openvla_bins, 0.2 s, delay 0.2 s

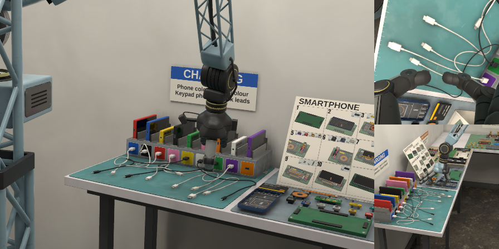R 67 118 1539, -8 91 41, 13 -39 91, 19, tips 0 -22 158, 30 125 157, 0 20 160, -30 124 157. Camera 495, 5 -98 -20

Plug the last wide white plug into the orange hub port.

122 129 117 105 175 145 31 128 128 128 128 128 128 128 128 128 128 128 128
